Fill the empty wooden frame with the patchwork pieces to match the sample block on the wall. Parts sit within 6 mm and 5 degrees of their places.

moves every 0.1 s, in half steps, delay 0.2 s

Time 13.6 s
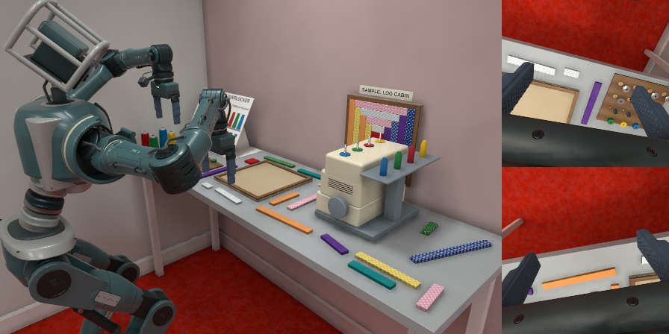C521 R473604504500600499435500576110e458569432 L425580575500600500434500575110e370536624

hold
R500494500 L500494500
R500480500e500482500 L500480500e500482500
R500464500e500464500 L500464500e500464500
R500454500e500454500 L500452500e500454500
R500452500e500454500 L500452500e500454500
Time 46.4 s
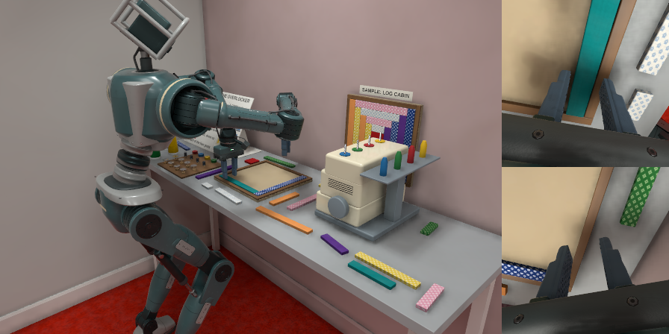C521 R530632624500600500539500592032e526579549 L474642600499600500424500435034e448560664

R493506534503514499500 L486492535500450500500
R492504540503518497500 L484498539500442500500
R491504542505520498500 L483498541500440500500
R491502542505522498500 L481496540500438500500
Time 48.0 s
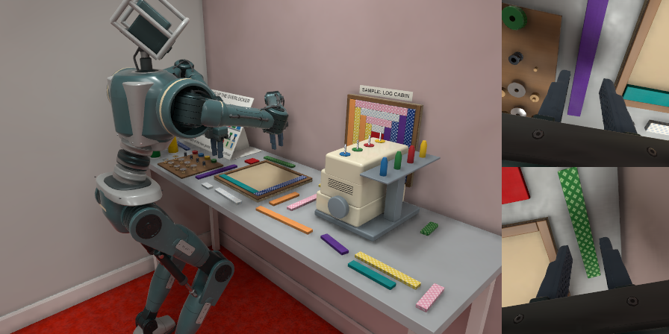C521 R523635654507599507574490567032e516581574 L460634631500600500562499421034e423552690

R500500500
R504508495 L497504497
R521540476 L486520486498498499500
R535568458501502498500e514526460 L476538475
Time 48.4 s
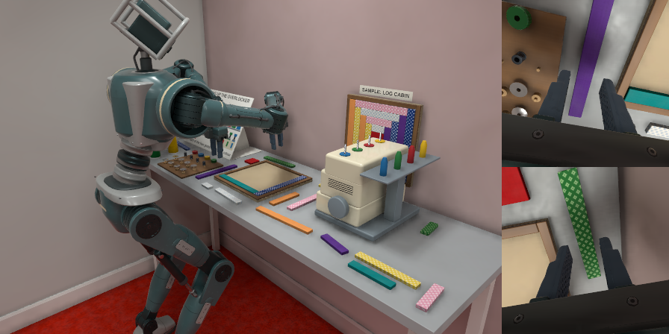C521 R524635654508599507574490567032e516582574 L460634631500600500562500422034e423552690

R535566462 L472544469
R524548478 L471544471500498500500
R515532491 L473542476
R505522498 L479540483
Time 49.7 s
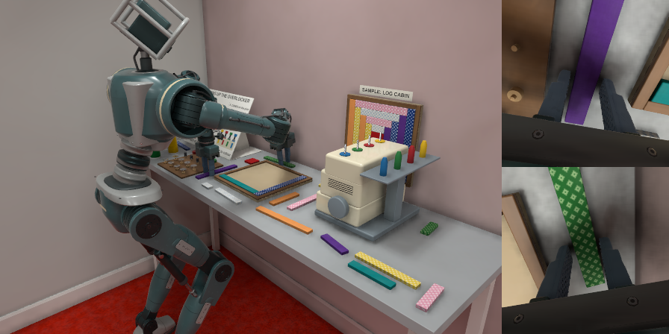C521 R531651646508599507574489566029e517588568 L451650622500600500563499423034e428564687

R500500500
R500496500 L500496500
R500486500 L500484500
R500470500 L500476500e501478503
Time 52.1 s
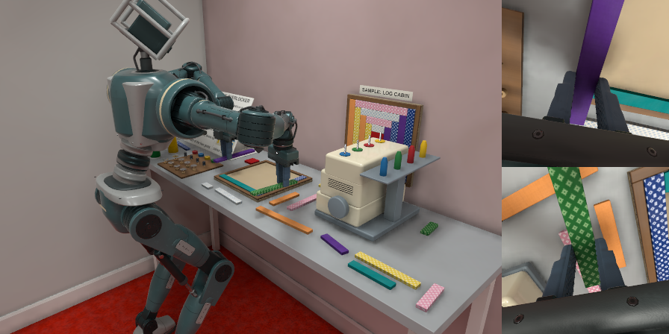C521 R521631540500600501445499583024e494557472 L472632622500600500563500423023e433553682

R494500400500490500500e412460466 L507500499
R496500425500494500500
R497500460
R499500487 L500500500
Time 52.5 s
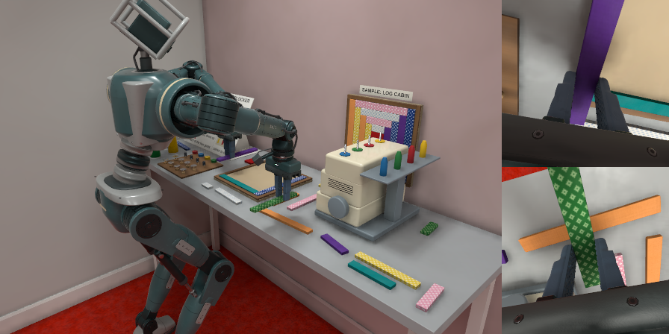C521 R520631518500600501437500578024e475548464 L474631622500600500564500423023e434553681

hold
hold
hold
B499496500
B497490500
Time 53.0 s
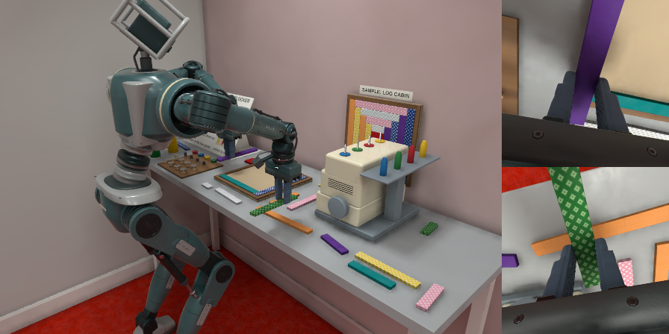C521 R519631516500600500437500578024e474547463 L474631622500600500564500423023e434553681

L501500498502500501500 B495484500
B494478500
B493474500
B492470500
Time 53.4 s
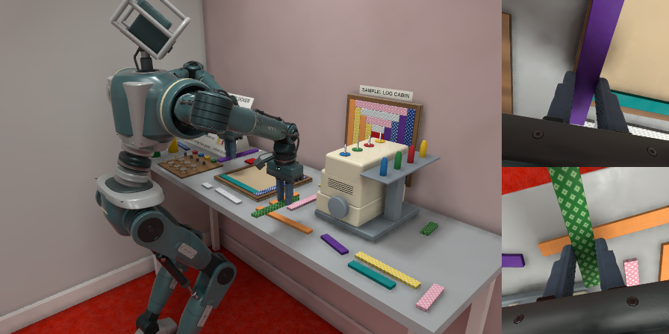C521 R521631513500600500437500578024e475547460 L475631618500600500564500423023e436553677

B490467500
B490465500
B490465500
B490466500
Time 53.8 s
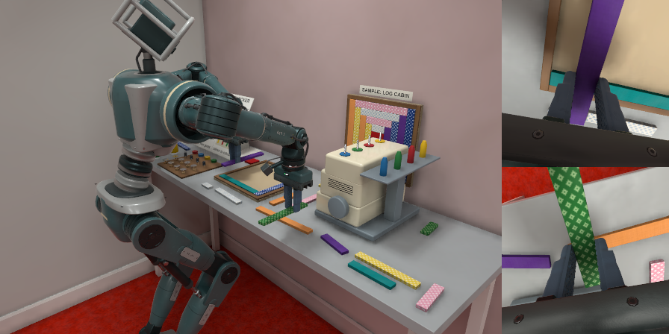C521 R526631501500600500437500578024e480547448 L480631606500600500564500423023e441553665

B491468500
B492471500
B493475500
B494480500
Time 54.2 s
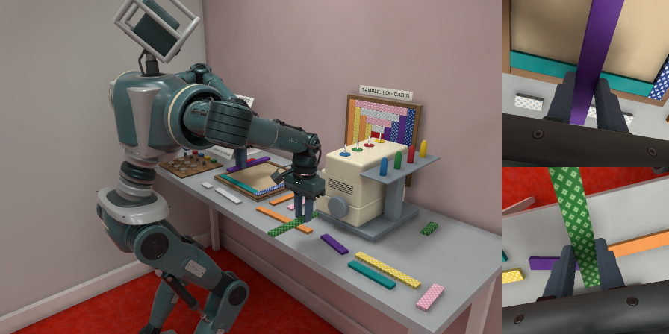C521 R532631486500600500437500578024e486547433 L486631591500600500564500423023e447553651

B496486500
R499500502 B498492500
hold
hold
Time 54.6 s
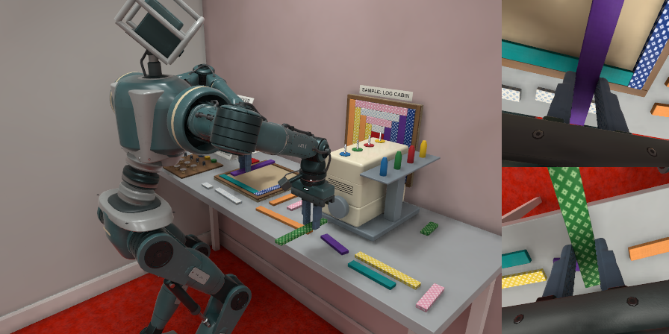C521 R536631477500600500437500578024e490547424 L490631582500600500564500423023e451553641

hold
hold
hold
L526506500
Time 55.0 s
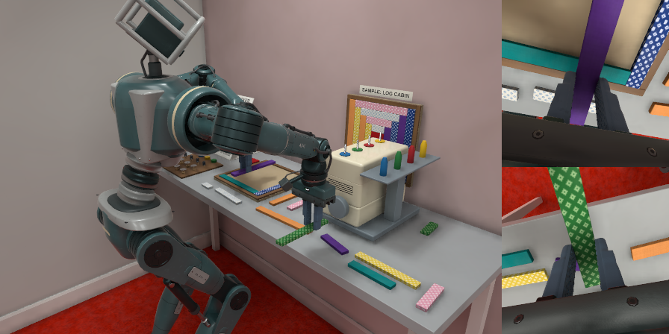C521 R536631477500600500437500578024e490547424 L490631582500600500564500423023e451553641

L554514501500502500500
L569518500
L574518500500502500500
L572518499499502497500
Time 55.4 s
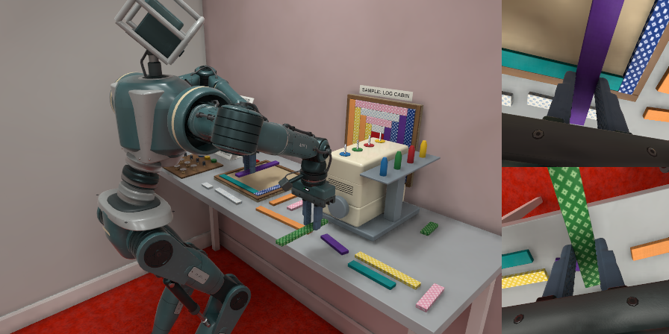C521 R536631477500600500437500578024e490547424 L498634582499600500563501422023e455556638

L563516500499502497500
L535508499
L513502499
hold
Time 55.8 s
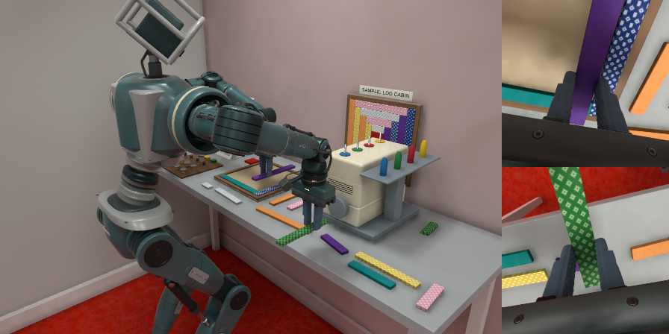C521 R536631477500600500437500578024e490547424 L511637582500600500562500421023e460560632

hold
L500522500
L502542501
L500542500
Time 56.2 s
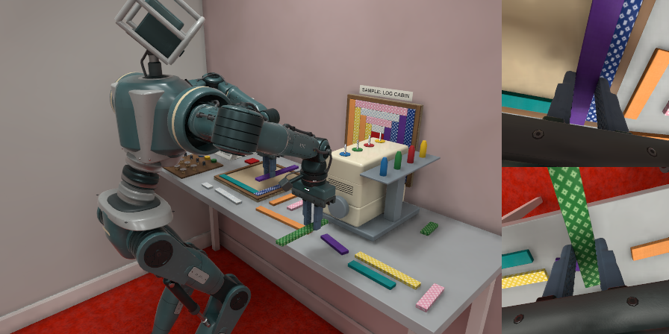C521 R536631477500600500437500578024e490547424 L512638582500600500562500421023e460561631

L500528500
L500516500
L501508498
L497504490
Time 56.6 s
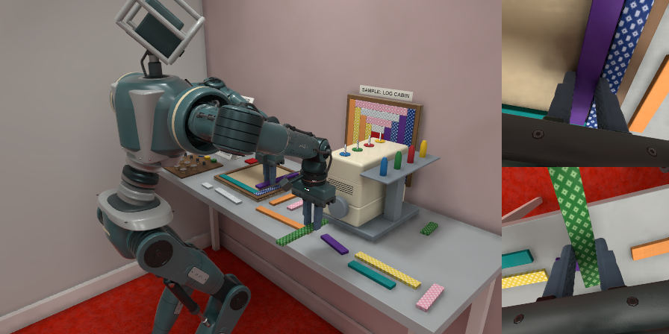C521 R536631477500600500437500578024e490547424 L512645582500600500562500421023e461565630

L495500485
L496500490
hold
L499500497
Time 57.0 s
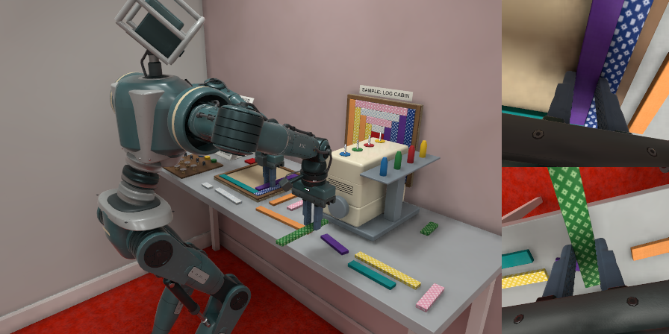C521 R536631477500600500437500578023e490547424 L512646580500600500562500422023e461565629

hold
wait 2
L501500498500500500511
hold
hold
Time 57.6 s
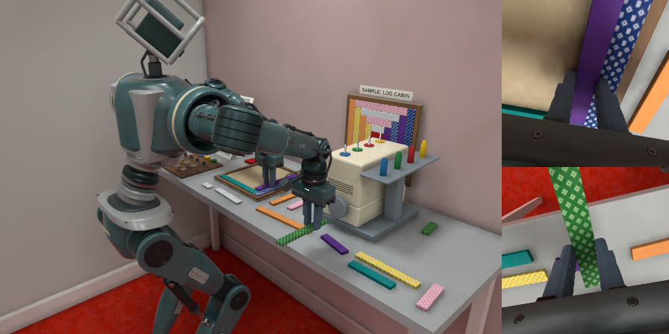C521 R536631477500600500437500578023e490547424 L512646580500600500562500422023e461565629

L499500502
L499492502
L499480502
R497502514500498500500 L492472514500504500500
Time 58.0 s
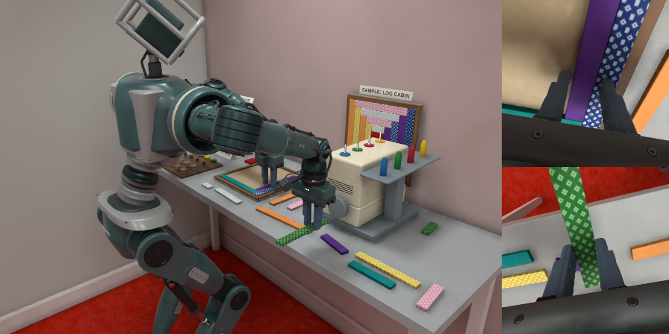C521 R536631477500600500437500578023e490547424 L512646580500600500562500422034e461565629

R490506539500496500500 L475472535500510500500
R485504567500492500500 L455476562500522500500
R480496585500488500500 L439480585500534500500
R476486596500482500500 L429486598500542500500
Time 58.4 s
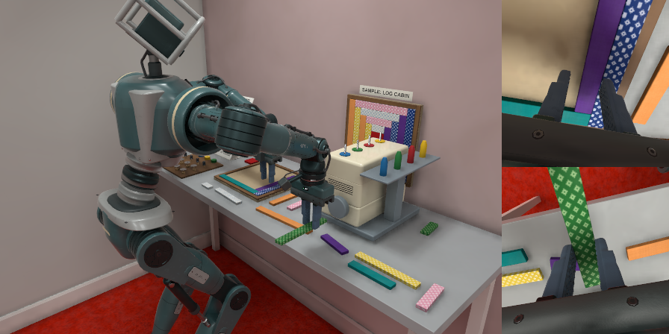C521 R535632481500600500436500577023e493548425 L509641583500600500559500420034e459562633

R473476602500478500500 L426490601500546500500e409476573
R470468604500474500500 L426492601500548500500
R468462604500472500500 L425494603502548501500
R468460604500472500500 L425496603502546501500
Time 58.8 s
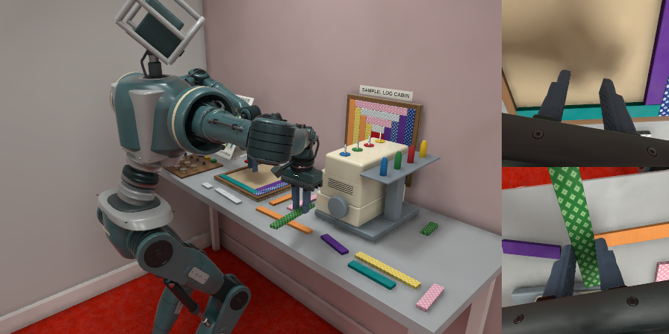C521 R530629501500600500427500568023e508556431 L495638603501600500533500406034e441557650

R467458601500472500500 L425496603502546501500
R463460600500470500500e583536614 L425496603499544502500
R463460601500470500500e576524626 L425496603499542502500
R460464602500468500500 L425496603502540501500
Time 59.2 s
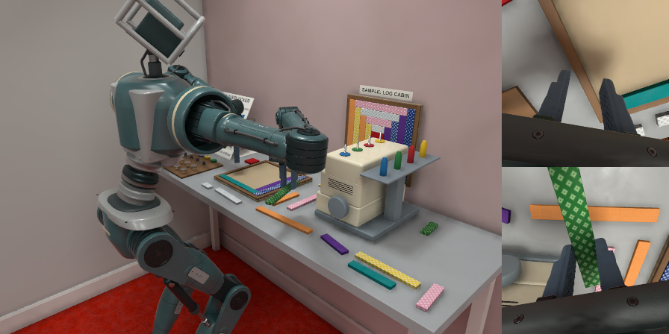C521 R522620527500600500413500550023e532569455 L476636628501600500495500400034e411555663

R456470603500468500500 L425496603502538501500e395498502
R452476601500468500500e536500644 L425494603502534501500e404500497
R449482602500464500500e523480639 L425496603500532500500e409506491
R447490603500462500500e506480637 L425498603500532500500
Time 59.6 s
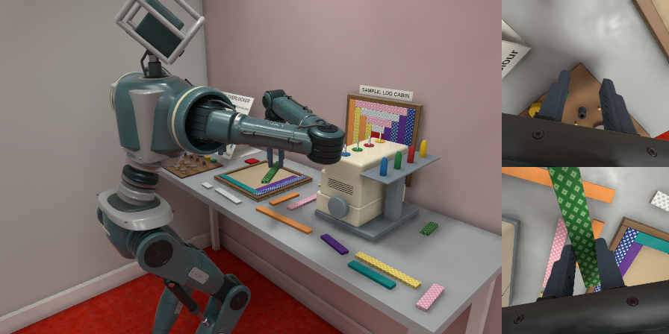C521 R513612549500600500404500528023e544571485 L460635650501600500467500406034e388555664

R446500601500460500500e494494630 L427496604502532501500
R444516598500454500500e481506624 L427496604502532501500
R443530596500448500500e473514614 L425498603502532501500
R446546590500446500500e465522600 L428496602502532501500
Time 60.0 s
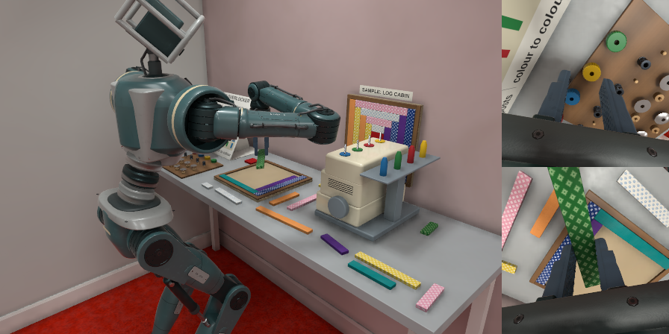C521 R502611568500600499400500503023e544569507 L446634670501600500449500414034e375556661

R449564581500444500500e463528584 L427496604502532501500
R455574572502446501500 L425498603502532501500
R462578562502454501500 L424500601502532501500
R467574554502464501500 L427500589500528500500
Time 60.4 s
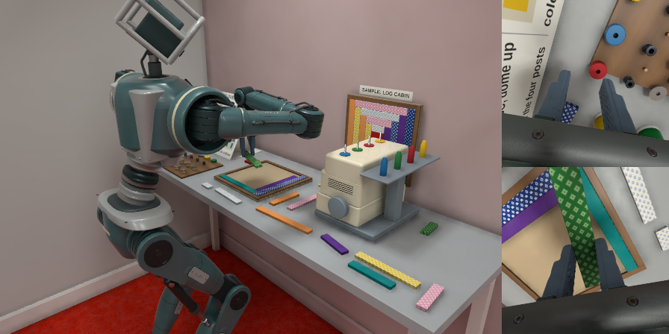C521 R491620587501600498407500464023e537573529 L430634692500600500430500428034e366559658

R474564543502474501500 L438500572502522501500
R483544530502486501500 L457500547502514501500
R492520514502494501500 L481500520
hold
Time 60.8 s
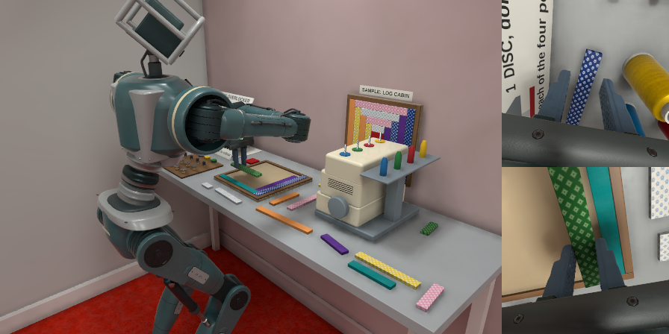C521 R483635599501600499420500440023e530579540 L414634711500600500418500443034e365560658

hold
hold
R493520501499502502500 L490518513
R488538502497504503500 L479536524
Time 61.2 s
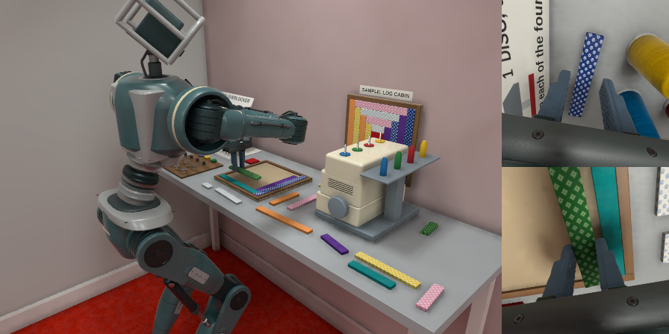C521 R482638601500600500422500438023e529581541 L412634714500600500416500446034e365560658

R490538503 L473546530
R496528500500500500500 L475544529502498501500
R499518497 L479544526
R502508496 L485542522
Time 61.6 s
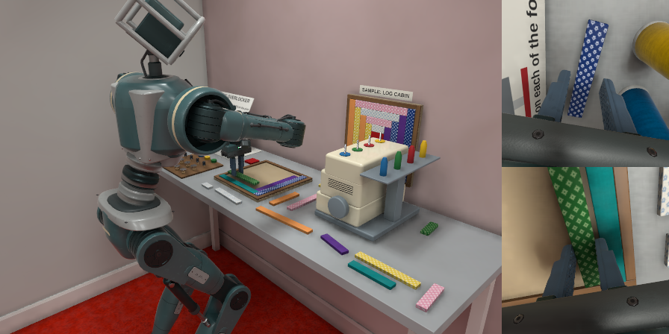C521 R480644601499600499421498439023e527584542 L408640718500600500416500446034e368561659

R502504490 L492534514
R500502485 L498522506500500500500
R501500487 L500510500
hold
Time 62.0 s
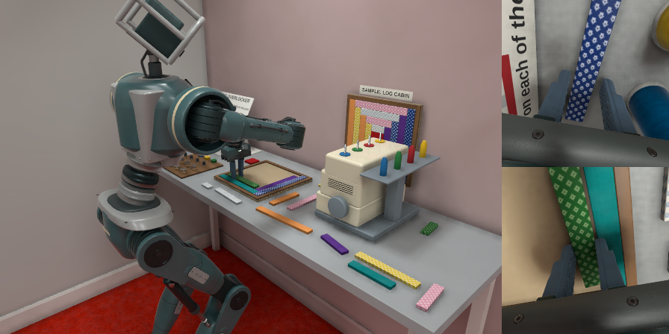C521 R480646600499600499421499439023e527586541 L405649722500600500417500445034e373564661

L500500500
hold
R499502497500500500510 L500500500500500500466
hold
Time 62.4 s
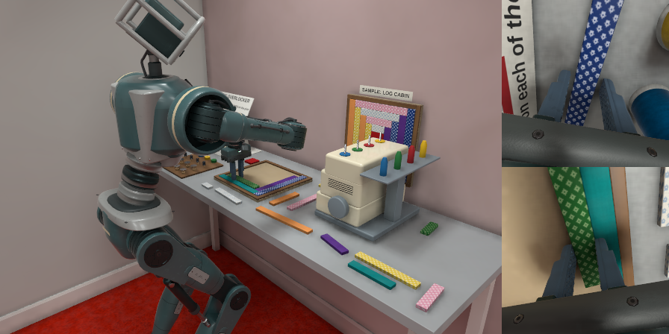C521 R480646599499600500421499439023e528586540 L404650723500600501417500445034e374565661

hold
hold
R500498500 L500498500
R500486500 L500486500
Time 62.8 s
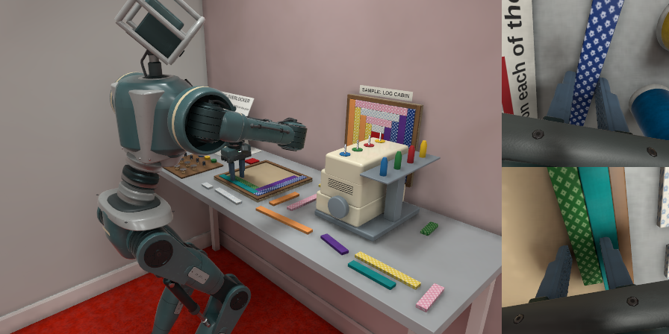C521 R480646599499600500421499439033e528586540 L405650723500600501417500445023e374565661

R502470501 L503472497
R502452496500506500500e504488502 L514462486500504500500e484478496
R507436488500514500500e516466493 L529458471500510500500
R518426471500528500500 L547460454500518500500
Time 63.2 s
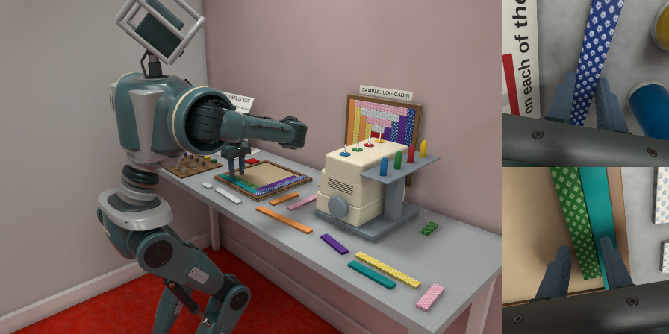C521 R480642598499600499421499439033e528584540 L405646722500600501416500445023e373564661

R531420452501540498500 L560466438500526500500
R540420434500550500500 L568472424500532500500
R549426423500556500500 L573478418500536500500
R555434414500562500500 L576484415498538499500
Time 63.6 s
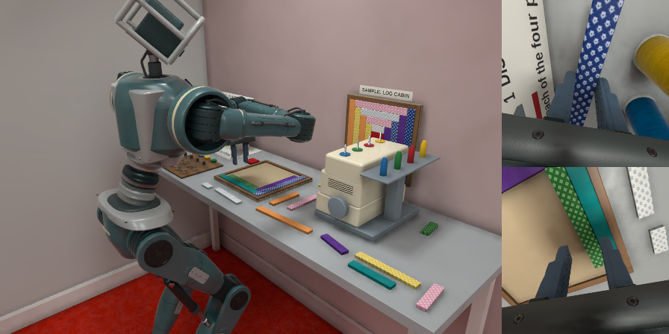C521 R486624589499600500407499464033e536576531 L418638709500600501408500462023e367560659

R555444408500564500500e540450398 L575488412497536501500
R557452404500564500500e535444383 L575490412500536500500
R557462403500564500500e523464375 L574490414500536500500
R559476399499564502500e509484367 L575492412498534499500e544484514
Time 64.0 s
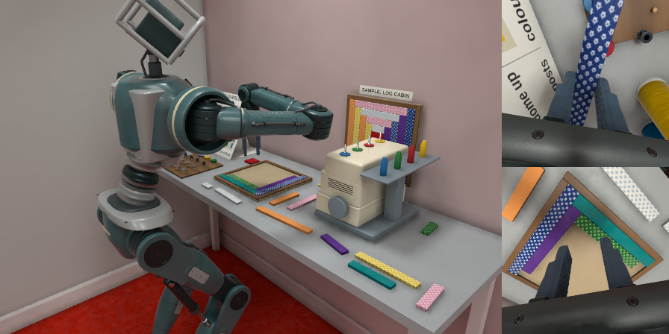C521 R498611570500600501400500510033e544566510 L434635690500600501401500488023e369558659

R560486395499566502500e496490358 L576494410498534499500e552480515
R561496393500564500500 L575494412500532500500
R559504394498564499500 L573498411500532500500
R559512394497562501500 L575498412498530499500
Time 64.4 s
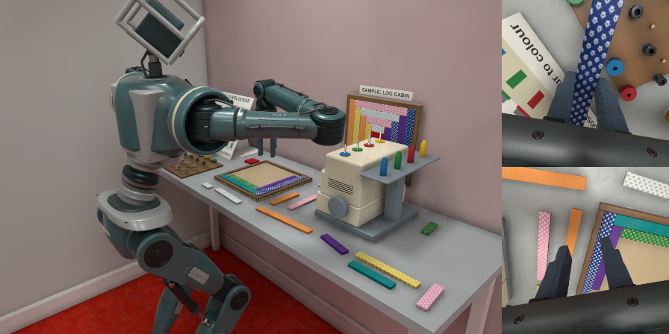C521 R512607547500600501416499555033e543564479 L451633671500600501401500514023e380555662

R558518396500562500500 L575498412498528499500
R558522396500562500500 L575498412500528500500e590486502
R556526395500560500500 L575500412500528500500
R556530395500560500500 L577502413498528499500
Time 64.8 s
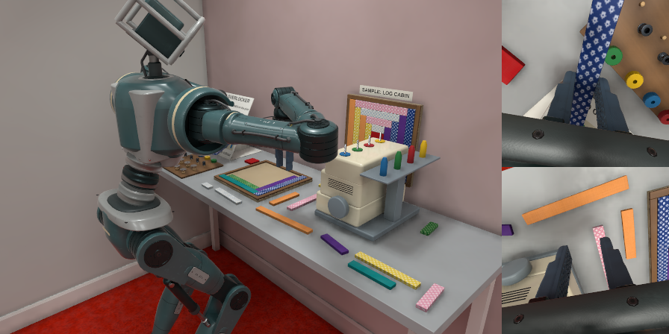C521 R524611525500600501450499587033e529563449 L467633652500600501406500535023e397553664

R555532397500562500500 L574502414498528499500
R557534398500562500500 L576502415500526500500
R555536397500562500500 L576504415500526500500e602498468
R554538399500562500500 L576504415498526499500
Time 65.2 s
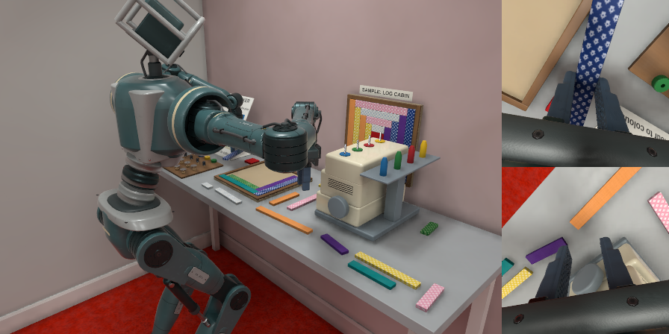C521 R537618502500600501494499600033e509559431 L483633633500600500416499554023e419553661

R554538399500564500500 L574506414498524499500
R554538399500564500500 L575508412500524500500
R554540401500562500500e474496489 L574506414501522498500
R552538405500560500500 L571508417501520498500
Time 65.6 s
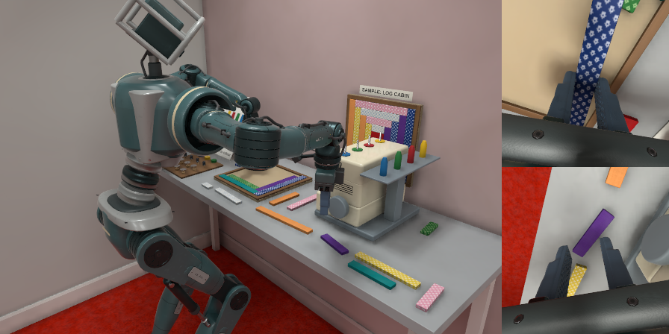C521 R547625483500600501535500594033e499556426 L498634617499600500426500567023e434554654

R548534414498554499500 L564508423499518497500
R542528429498544499500 L551510434498514499500
R536520444500534500500 L541508448500508500500
R524510469500518500500 L524504469500504500500
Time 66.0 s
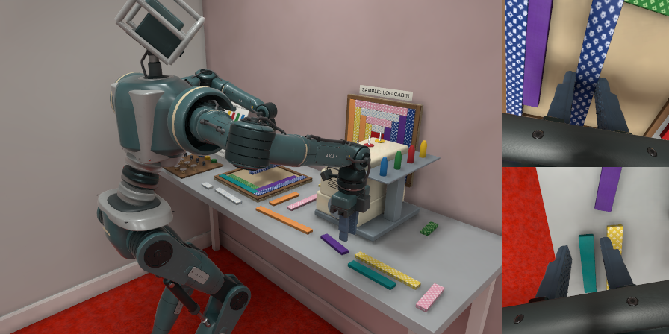C521 R559633461500600500573500568033e496555425 L514636598500600500437500578023e455558638

R509504489
hold
L499500502
R501502498 L502504501
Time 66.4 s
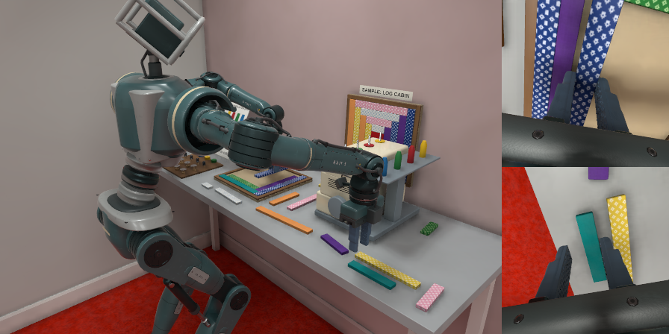C521 R562635457500600500578500562033e497555426 L517637594500600500438500579023e458560634

R512518487 L508524506
R525534476 L513542510499498502500
R532544470 L510540506
R530544469 L504528502
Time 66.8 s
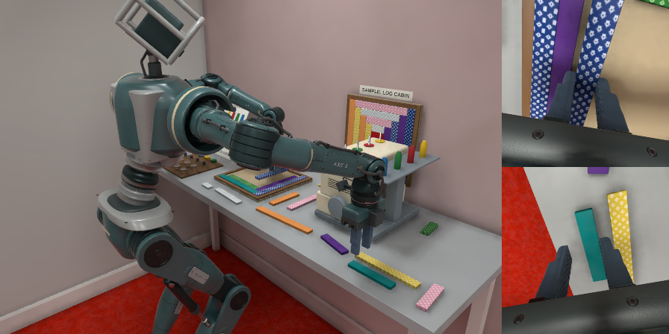C521 R564638454500600500578500562033e499556426 L518642595499600500438500578023e459563633

R525542471 L501516498
R518540477 L500508496
R510532487 L497504490
R503522497 L495504487
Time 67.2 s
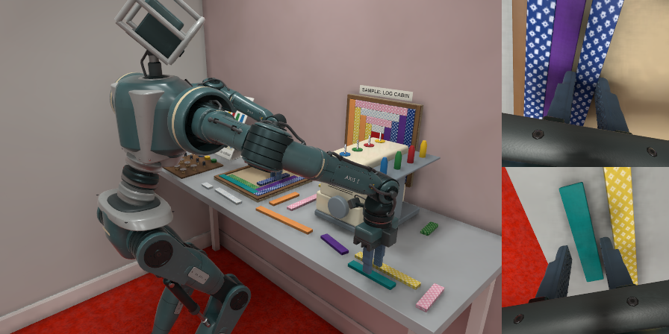C521 R570648448500600500578500562033e505558429 L519646595499600500438500578023e459565632

R500510500 L496502490
hold
hold
R500500500500502500500
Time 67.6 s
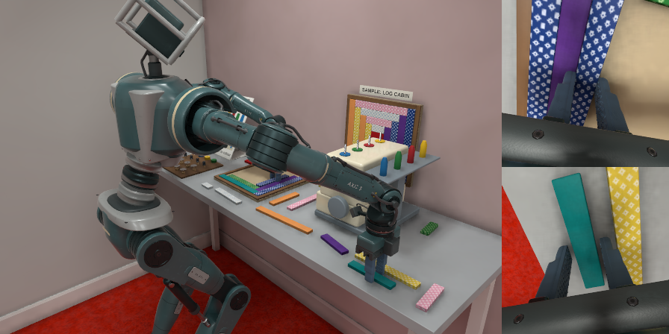C521 R570651447500600500578500562033e507558430 L518646593499600500438500578023e460565632

hold
hold
R500500500500500500466 L498500499500500500510
L498500499500500500509
hold
